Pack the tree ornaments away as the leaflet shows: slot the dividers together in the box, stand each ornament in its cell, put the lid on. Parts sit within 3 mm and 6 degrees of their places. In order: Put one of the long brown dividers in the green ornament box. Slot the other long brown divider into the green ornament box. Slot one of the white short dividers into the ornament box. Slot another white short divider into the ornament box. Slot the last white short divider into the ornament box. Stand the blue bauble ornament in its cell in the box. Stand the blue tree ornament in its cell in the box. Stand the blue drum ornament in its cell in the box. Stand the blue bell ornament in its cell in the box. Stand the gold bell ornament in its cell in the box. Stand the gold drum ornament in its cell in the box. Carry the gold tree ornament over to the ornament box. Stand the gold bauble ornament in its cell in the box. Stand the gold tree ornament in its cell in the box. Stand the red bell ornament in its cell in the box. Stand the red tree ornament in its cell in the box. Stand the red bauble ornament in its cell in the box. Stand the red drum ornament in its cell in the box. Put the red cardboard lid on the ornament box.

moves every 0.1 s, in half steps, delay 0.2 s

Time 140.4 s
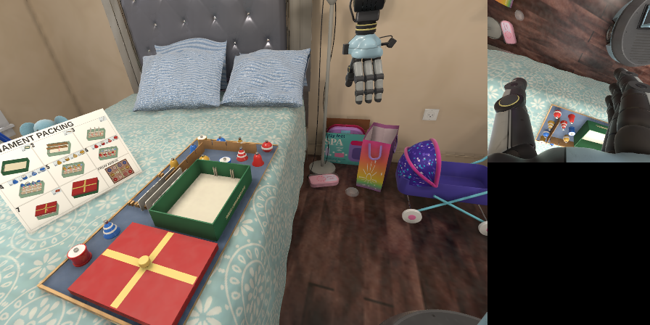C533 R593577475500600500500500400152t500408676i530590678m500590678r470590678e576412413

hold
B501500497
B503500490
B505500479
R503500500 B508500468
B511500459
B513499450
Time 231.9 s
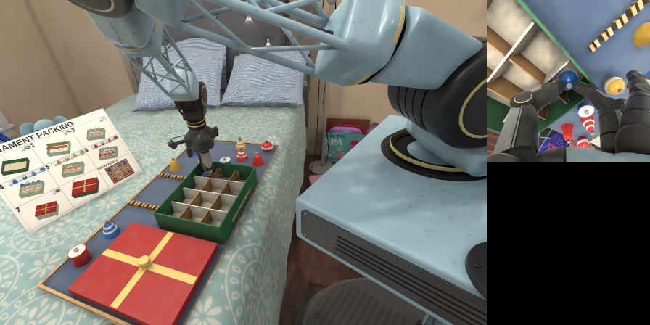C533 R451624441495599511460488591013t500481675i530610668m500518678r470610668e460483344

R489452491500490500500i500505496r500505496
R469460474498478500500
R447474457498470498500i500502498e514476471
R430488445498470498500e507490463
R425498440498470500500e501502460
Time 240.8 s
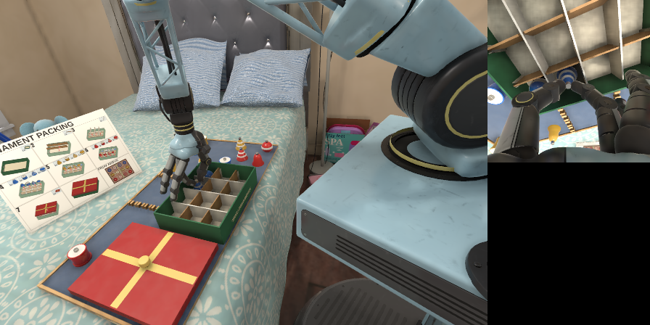C533 R445623425497600497430496429007t500482676i530606670m500513678r470606671e472464360

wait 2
Rt500502499m500498499
Rt500501500m500500501
Rt500499500m500501500
hold
Rt500498500m500501499
Rt500498500
Rt500498500m500502500
Ri500502499m500502500r500502499
Ri500510494m500502500r500510493
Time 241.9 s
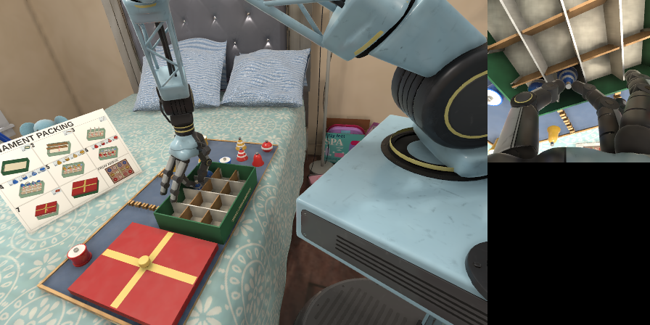C533 R445624425497600497430495429012t500480676i530606670m500516678r470606671e472464361

R500498500i500512492r500513490
Ri500512491r500513490
R500496500i500509493r500509493
R500484500i500507495r500505496
R500462500r500503498
R510452515498504504500
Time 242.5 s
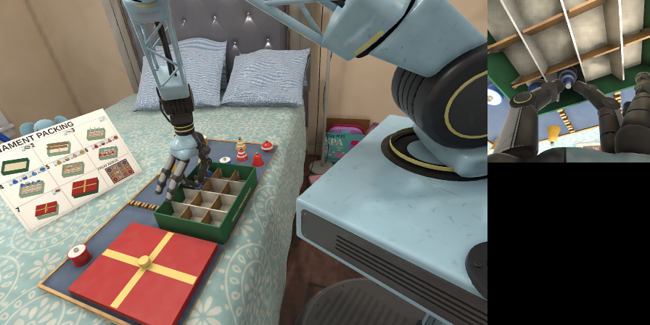C533 R445623425497600497430495429015t500479676i530620660m500518678r470622659e472464360

R527458544493512505500
R544472570493516507500
R551488579493516507500r500502498
R552498583493516507500
R554500587493514507500e528504586
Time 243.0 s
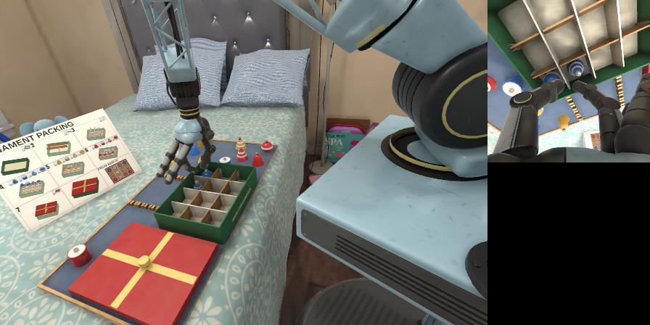C533 R450614433493600494425491434015t500479676i530624657m500518678r470623659e478458365

R554502587495514507500
R554506583495514507500
R545514572495514507500
R533520557497512508500
R522518533497508506500
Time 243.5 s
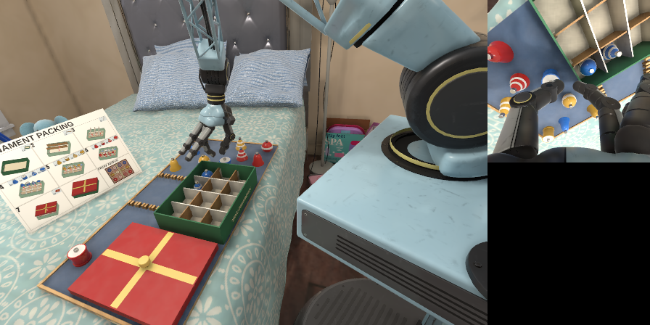C533 R464614456485598490418482446015t500479676i530624657m500518678r470623659e484460387

R508508513
hold
R500498500
hold
R500510500
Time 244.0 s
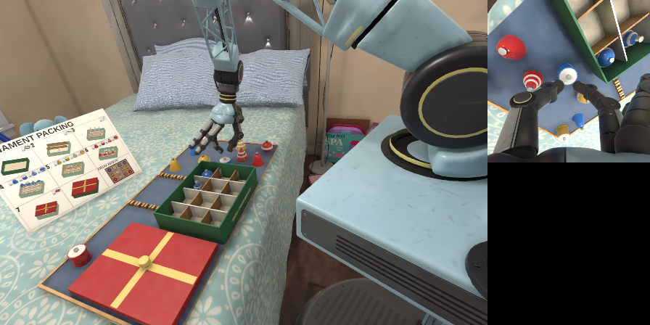C533 R469617464481597488416477451015t500479676i530624657m500518678r470623659e487463396

R498526498
R498536498
R500536498
R502524498
R500510500
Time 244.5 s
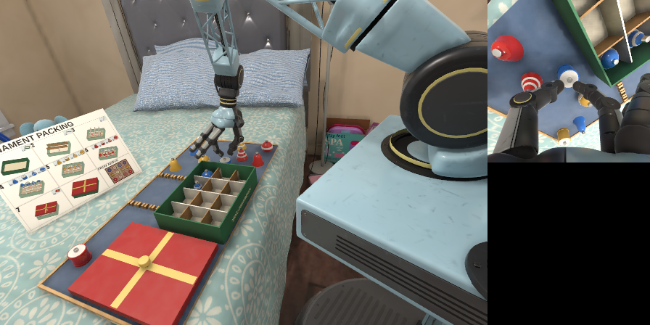C533 R469622464481597488416478451015t500479676i530624657m500518678r470623659e486466398

hold
Rt500499501
hold
Rt500502501m500497500r500502498
Rt500504501m500495500
Rm500499500
Rt500505500m500500499
Rt500506499m500500499
Rt500506500
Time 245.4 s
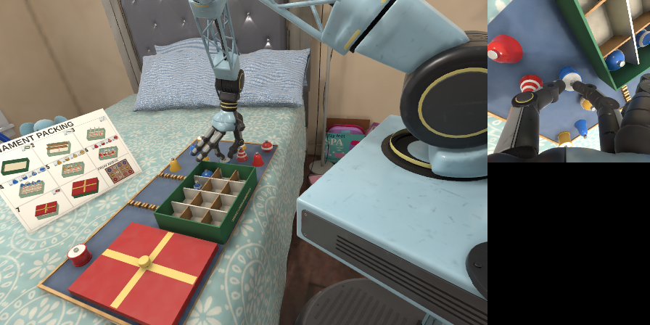C533 R469624464481598489416478451011t500482676i530624657m500517679r470622659e485468399

Rt500505500
Rt500499500
Rt500504498i500499501m500491497r500501499
Rt500509495i500495504m500483493r500497502
Rt500513494i500492507m500478491r500494505
Ri500492506r500493506
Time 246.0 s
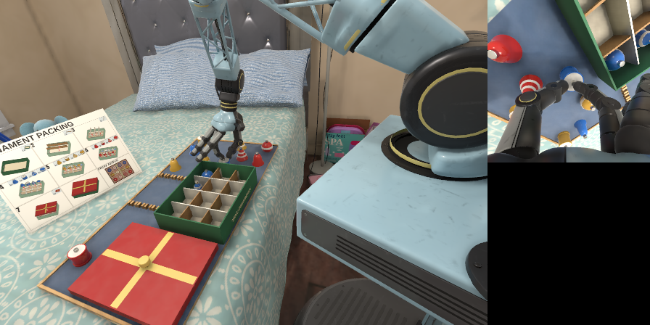C533 R469624464481598489416478451007t500487676i530624657m500518678r470622660e485468399

Ri500492506r500494504
Ri500492506r500495503
Ri500492505r500495503
Ri500492505r500493504
Ri500494504r500492504
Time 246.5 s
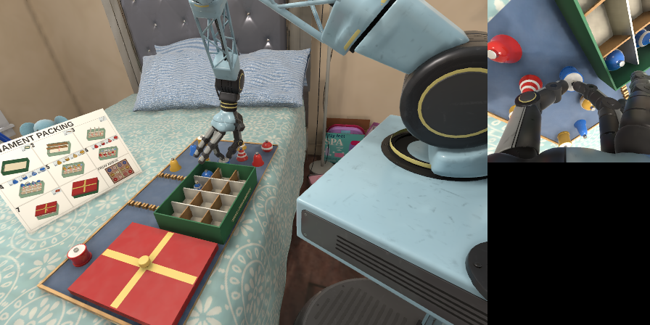C533 R469624464481597489416478451007t500487675i530613667m500518678r470610669e485468399

Ri500493504r500493504
R500504498i500495503r500494503
Ri500497501r500494503
R500500498i500498501
R500498498
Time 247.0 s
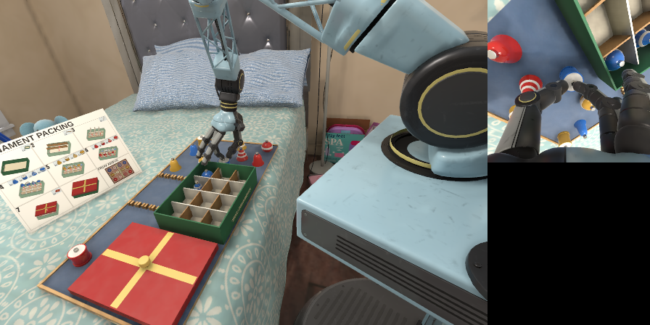C533 R469624464481597489416478451007t500487675i530602674m500518678r470600674e485468399

R500496500i500497501r500498501
hold
hold
Ri500497501r500499500
hold
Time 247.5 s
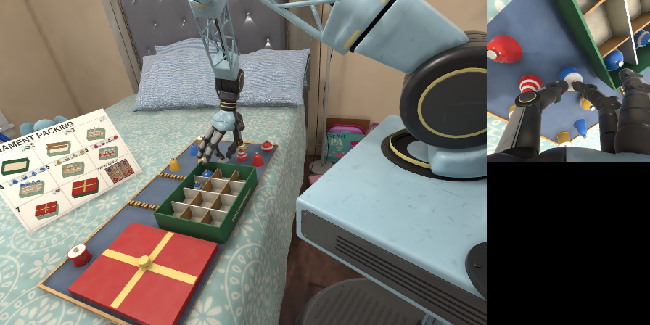C533 R469624464481597489416478451007t500487675i530597675m500518678r470595676e485468399

R500490500
R500474500
R500452498
R500432500500502500500
R495422491500504498500
R485422472500508498500
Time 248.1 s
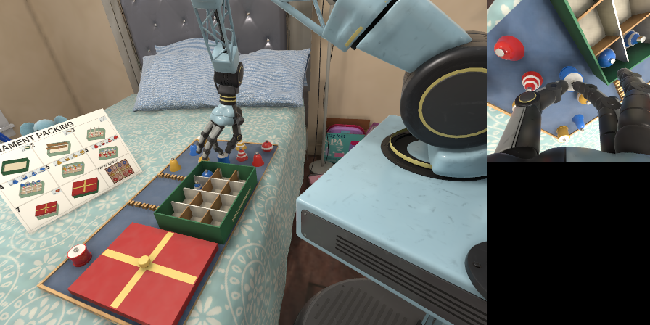C533 R469617464481597489416477451007t500487675i530595676m500518678r470594676e487464396

R474442448500510498500e514450437
R463472427500510498500
R456492414500510498500
R451500407500510498500
R453500408500510500500
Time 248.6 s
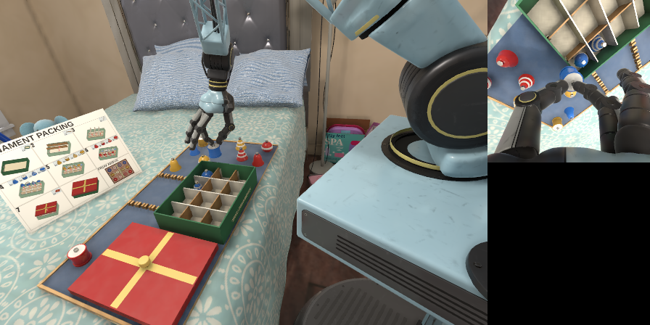C533 R462602451481598491412479458007t500487675i530595676m500518678r470595676e490452381

R455500410500510500500
R453500407500508498500
R451498407498508498500
R456502414498508500500
R461508423500508500500
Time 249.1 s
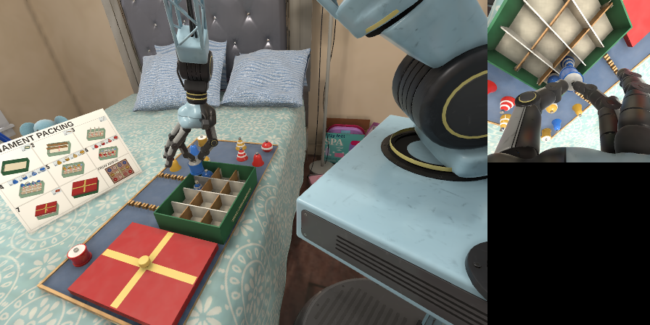C533 R449602426481598493408480467007t500487675i530595676m500518678r470595676e488447362

R469512438500506500500
R479514457500504500500
R489512478500504500500
hold
R498500498
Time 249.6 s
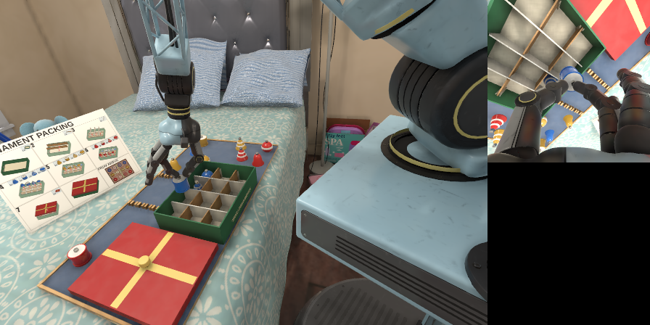C533 R441605410481598495406480473007t500487675i530595676m500518678r470595676e486447349

hold
hold
R502520500500500498500
R506542501500500496500e476524515
R504560500e471532525
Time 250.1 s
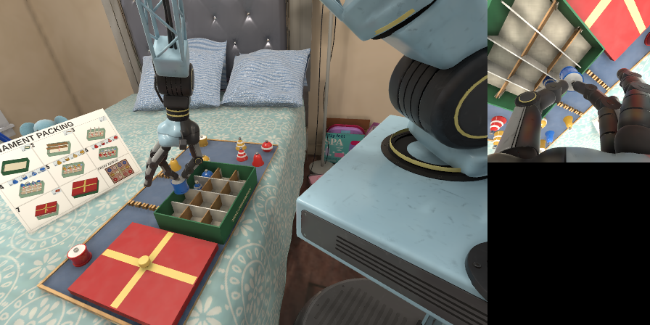C533 R440605409481598495406480473007t500487675i530595676m500518678r470595676e485447348

R502564502e470536529
R502554500e477530523
R502536500e486520516
R500520500e491512511
R500514500e493508509
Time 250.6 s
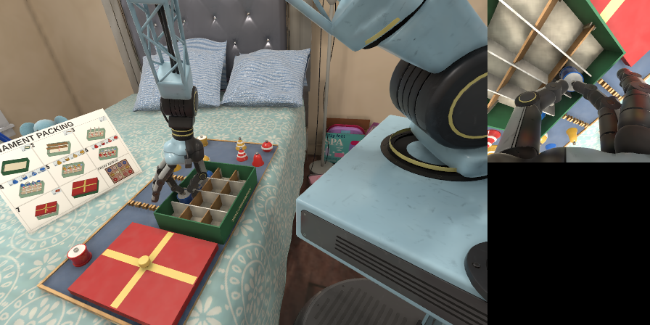C533 R441620409483598495405482473007t500487675i530595676m500518678r470595676e478456354

R500508500e497504506
Re500500502
hold
hold
hold
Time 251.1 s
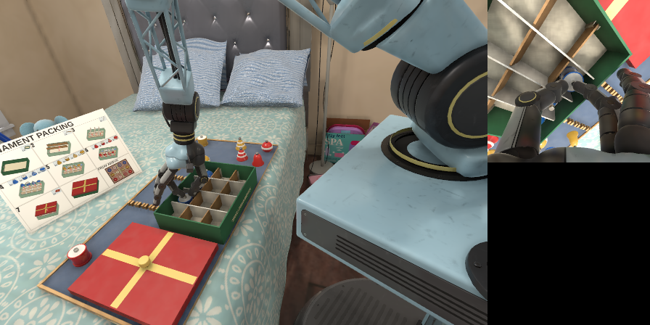C533 R441623409483598495405482473007t500487675i530595676m500518678r470595676e476458356

Rt500508496i500508496m500483493r500508496
Rt500499499i500520489m500493498r500520489
Rt500493500i500522487m500499500r500519489
Rt500493500i500519487m500501500r500519487
Rt500494500i500513490r500514489
Rt500497500
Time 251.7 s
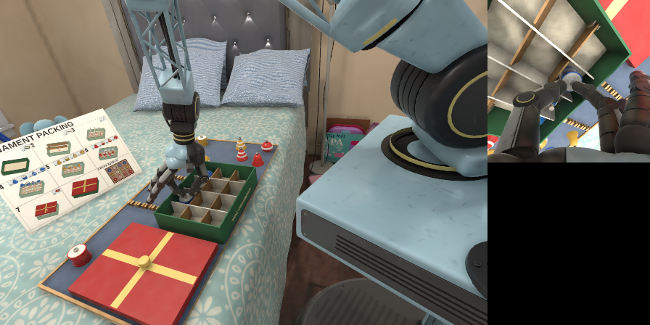C533 R441623409483598495405482473009t500483675i530615665m500516678r470613666e476458356

hold
R500498500
hold
R500492500
R500472500
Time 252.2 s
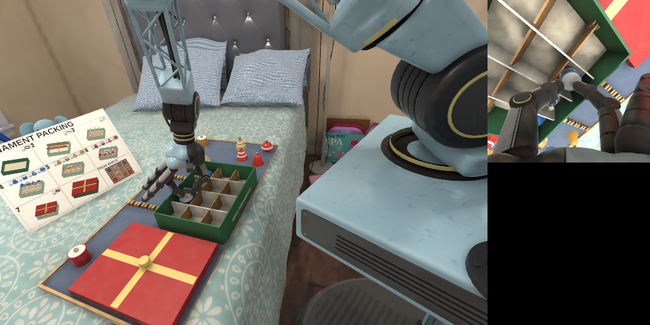C533 R441623409483598495405482473015t500479675i530624658m500518678r470624657e476458356

R499454506500500498500
R496458536500498496500
R489472571502496496500
R486488595500496496500
R486496599500496496500
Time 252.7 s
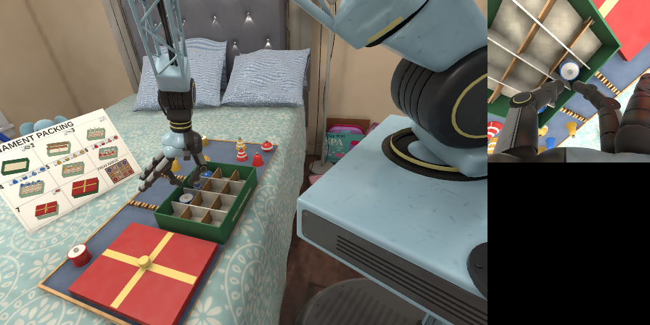C533 R440614415484599495405483472015t500479675i530624658m500518678r470625657e479454353

R486500599502498496500
R486500599502498496500
R486500597502496496500
R486502599502496496500e485544557
R486500599502496496500e489544559
